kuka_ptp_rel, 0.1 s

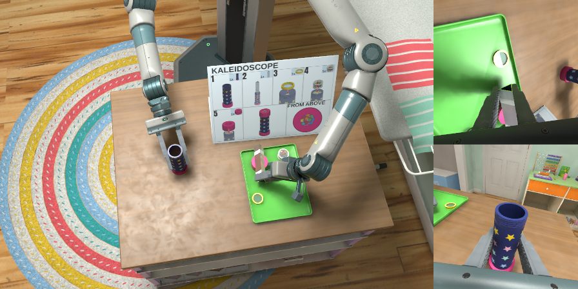R joints 38 -14 -61 54 -141 22 -14, 648 364 75, 44 79 -43, 88 -48 0, 46. L joints 10 68 -25 70 -72 65 18, 489 599 41, 22 -47 -85, 60 -62 50, 27. Torso joints 814. Base. Camera 929 808 1395, -29 -28 -92, -67 74 -1

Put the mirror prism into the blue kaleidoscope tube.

R: GRIP(36.4)
L: PTP_REL {A1 -0.37, A2 0.88, A3 0.39, A4 1.31, A5 0.28, A6 0.02, A7 0.95}
L: GRIP(0.0)
